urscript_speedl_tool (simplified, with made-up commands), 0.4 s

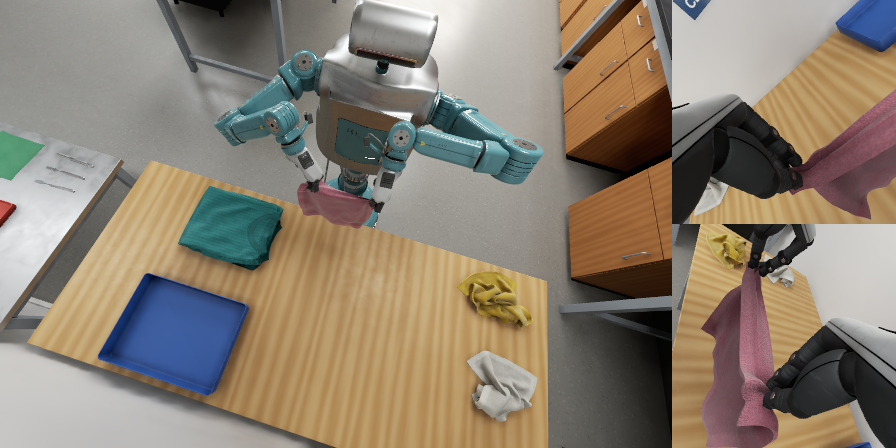R -20 728 415, 1 100 0, 62 0 -79, 0, tips 15 36 125, 21 50 125, 5 49 124. L 173 729 356, 0 100 0, 21 0 98, 2, tips 11 -34 125, 21 -50 125, 5 -51 126. Base. Camera 1887, 7 93 36, 100 -7 0

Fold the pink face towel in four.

right: speedl(in_tool([0.004, 0.001, 0.112, 0.00, 0.00, 0.00]), a=5)
right: rq_move(255)
right: set_thumb([0.000, 0.000, 0.000])
right: set_index([0.000, 0.000, 0.000])
right: set_middle([0.000, 0.000, 0.000])
left: speedl(in_tool([-0.004, 0.005, 0.112, 0.00, 0.00, -0.01]), a=5)
left: rq_move(255)
left: set_thumb([0.000, 0.000, 0.000])
left: set_index([0.000, 0.000, 0.000])
left: set_middle([0.000, 0.000, 0.000])
set_base([0.000, 0.000, 0.000])
